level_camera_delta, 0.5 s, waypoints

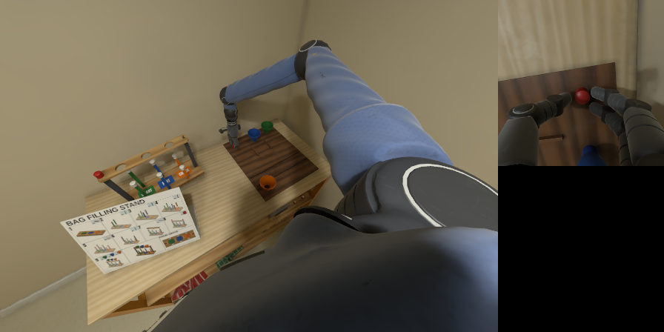R -102 821 799, 0 100 0, -33 0 94, 32, tips 0 -28 176, 15 26 178, -15 26 178. Base. Head -31 53. Camera 866, 0 80 60, 100 0 0

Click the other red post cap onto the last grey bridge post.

R500510499500500500496t500503500i500496500m500497500 B500500500
